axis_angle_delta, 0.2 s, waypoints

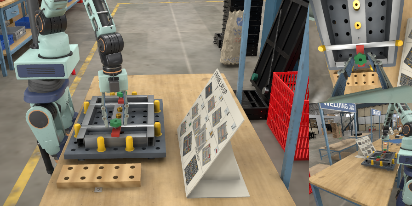R 325 -383 946, 0 0 -100, 98 19 -1, 53. Base. Camera 465 -1492 1523, 0 91 -42, 100 -1 -2

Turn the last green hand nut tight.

position: 0.0 0.0 0.0; rotation: 0.00 0.00 1.00 12.5; gripper: 3.3
base: 0.0 0.0 0.0
